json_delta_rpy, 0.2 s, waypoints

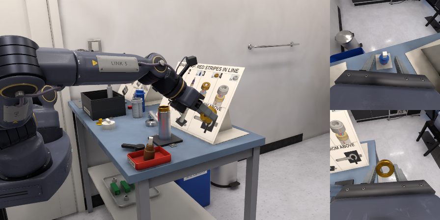R 616 -296 158, 75 13 -65, 17 -99 0, 49. L 697 378 78, 72 -11 -68, -16 -99 0, 55. Base. Camera 320 -995 377, 23 94 -26, 97 -24 -4

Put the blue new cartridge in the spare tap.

{"right": {"position": {"x": -0.4, "y": -0.1, "z": 0.3}, "rotation": {"roll": 0.1, "pitch": 0.2, "yaw": 0.1}, "grip": 0.36}, "left": {"position": {"x": 11.3, "y": -1.9, "z": -11.7}, "rotation": {"roll": 0.0, "pitch": -0.1, "yaw": 0.0}}, "base": {"forward": 0.1, "left": 0.0, "turn_left": 0.0}}
